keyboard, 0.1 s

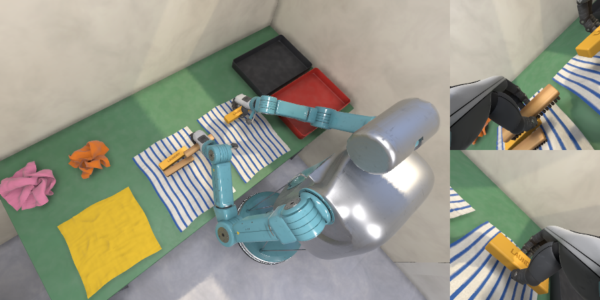R 195 1021 642, -3 100 4, -62 -5 79, 32, tips 15 20 124, 21 67 126, 4 68 125. L 21 1011 455, -9 99 11, 61 14 -78, 26, tips 15 -26 124, 21 -67 125, 4 -66 126. Base. Camera 1939, 12 91 39, 99 -13 0

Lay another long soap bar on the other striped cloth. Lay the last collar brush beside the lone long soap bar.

R> x15 L> x15 B 0 -2 0.1
